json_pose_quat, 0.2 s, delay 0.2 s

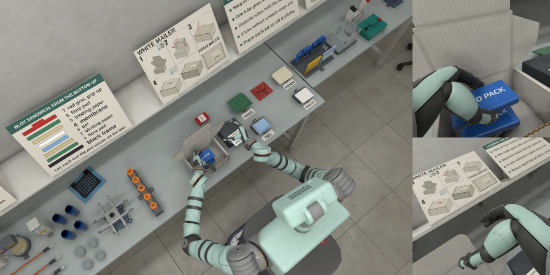R 532 -78 1102, 71 66 -24, 69 -72 8, 70, tips 12 -2 105, 18 80 105, 3 80 105. L 556 43 891, 10 -60 -80, -99 -1 -12, 51, tips 13 -11 104, 17 -76 107, 4 -74 106. Base. Camera 36 351 2524, 34 -22 -92, -61 -79 -4
{"right": {"position": [0.532, -0.078, 1.102], "rotation": [0.199, -0.721, -0.319, -0.582], "gripper": 0.070, "thumb": [0.012, -0.002, 0.105], "index": [0.018, 0.080, 0.105], "middle": [0.003, 0.080, 0.105]}, "left": {"position": [0.556, 0.043, 0.891], "rotation": [0.180, 0.661, -0.679, 0.263], "gripper": 0.051, "thumb": [0.013, -0.011, 0.104], "index": [0.017, -0.076, 0.107], "middle": [0.004, -0.074, 0.106]}, "base": [0.000, 0.000, 0.000]}

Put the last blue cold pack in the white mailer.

{"right": {"thumb": [0.012, -0.003, 0.104], "middle": [0.004, 0.080, 0.105]}, "left": {"position": [0.556, 0.043, 0.860], "rotation": [0.183, 0.659, -0.681, 0.262], "gripper": 0.036, "thumb": [0.014, -0.027, 0.102], "index": [0.017, -0.072, 0.108], "middle": [0.004, -0.062, 0.104]}}
